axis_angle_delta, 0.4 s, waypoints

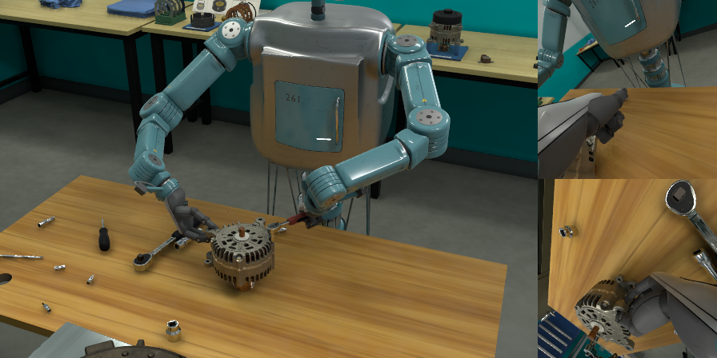R 562 -92 131, 13 99 1, 0 1 -100, 7, tips 18 38 122, 22 67 126, 4 53 121. L 462 139 103, -8 14 -99, 64 76 6, 0, tips 54 -100 78, 24 -43 56, 5 -40 53. Base. Camera 1671 512 958, -81 -33 -48, -38 93 -1

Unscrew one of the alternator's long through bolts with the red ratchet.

right position: 0.0 0.0 -0.4; rotation: -0.94 -0.10 -0.33 0.6; gripper: 0.0; thumb: 0.4 3.0 -1.6; index: -0.1 -1.9 -0.6; middle: 0.0 -0.1 -0.1
left position: 2.0 1.7 -0.1; rotation: 0.02 0.08 -1.00 12.7; thumb: 0.0 0.0 0.0; index: 0.0 -0.4 -0.2; middle: 0.0 -0.6 -0.1
base: -0.1 -0.1 0.0
